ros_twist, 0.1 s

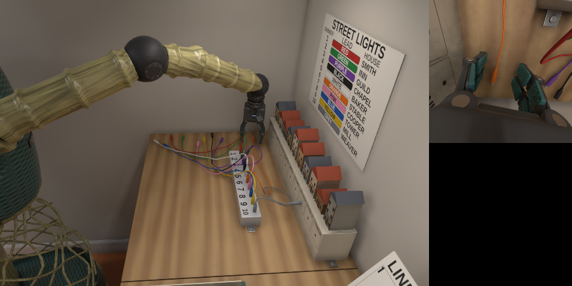R 976 27 36, 0 3 -100, -90 44 1, 60. Base. Camera 483 -939 718, 27 79 -55, 95 -32 1

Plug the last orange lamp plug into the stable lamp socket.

twist: {linear: {x: 0.013, y: 0.007, z: -0.007}, angular: {x: -0.01, y: -0.04, z: 0.09}}
gripper: {position: 0.020}
cmd_vel: {linear: {x: 0.000, y: 0.000}, angular: {z: 0.00}}
